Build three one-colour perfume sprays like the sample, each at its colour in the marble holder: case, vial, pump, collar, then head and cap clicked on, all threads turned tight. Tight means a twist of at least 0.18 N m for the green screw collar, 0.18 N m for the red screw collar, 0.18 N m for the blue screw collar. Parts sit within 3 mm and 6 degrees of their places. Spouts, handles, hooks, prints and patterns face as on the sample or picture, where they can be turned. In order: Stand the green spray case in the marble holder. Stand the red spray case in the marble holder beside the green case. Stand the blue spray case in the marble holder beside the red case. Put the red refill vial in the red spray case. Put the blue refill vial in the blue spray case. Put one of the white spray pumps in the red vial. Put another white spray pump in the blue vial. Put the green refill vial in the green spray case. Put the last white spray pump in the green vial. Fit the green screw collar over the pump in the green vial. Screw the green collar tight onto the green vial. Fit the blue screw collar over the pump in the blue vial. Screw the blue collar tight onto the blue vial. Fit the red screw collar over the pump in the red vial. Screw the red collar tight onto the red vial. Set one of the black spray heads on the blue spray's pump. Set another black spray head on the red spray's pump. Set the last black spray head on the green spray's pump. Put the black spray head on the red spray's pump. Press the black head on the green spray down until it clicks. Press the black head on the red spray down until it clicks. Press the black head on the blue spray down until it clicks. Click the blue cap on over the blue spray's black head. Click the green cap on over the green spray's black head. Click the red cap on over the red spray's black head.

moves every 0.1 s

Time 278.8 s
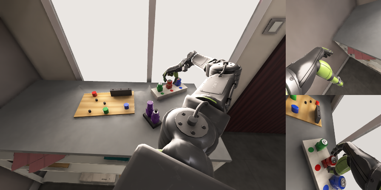C541 R546617427498600504412497548044t515517624i523576625m507577625r490540566l479539560e571555343 L362582271500600500589500455096t515512623i521394624m504394625r487393622l472396602e396580199 E437541

hold
hold
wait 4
R501499499500501500500t500505500i500495500m500495500
R501499499500502500500
R500499498500502500500i500495500m500495500
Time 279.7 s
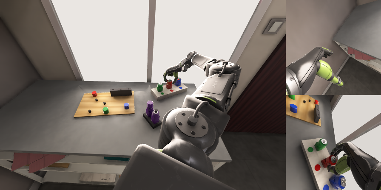C541 R547617427498600504413497549036t516521624i523572625m507573625r490540566l479539560e571555343 L362582271500600500589500455096t515512623i521394624m504394625r487393622l472396602e396580199 E437541

R500498498500502500500t500504500i500495500m500495500
R500498499500502500500t500504500i500495500m500495500
R500499499500503500500t500501500i500495500m500495500
R500499498501504500500t500504499i500499499m500498499
R501499498501505500500t501512498i500496499m500496498r500500498l500500498
